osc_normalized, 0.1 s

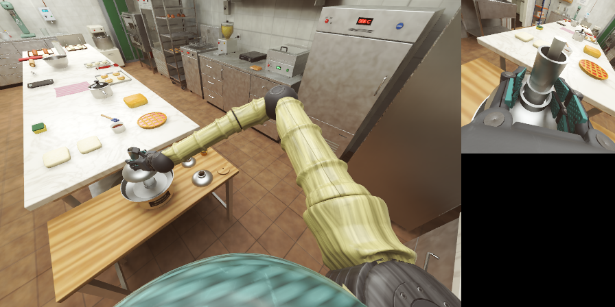R 782 232 299, 67 62 -41, 68 -73 0, 56. Camera 129 -25 863, 69 -22 -69, -30 -95 0

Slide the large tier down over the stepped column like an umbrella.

[-0.002, 0.000, -0.019, 0.000, 0.000, 0.000, 0.18]
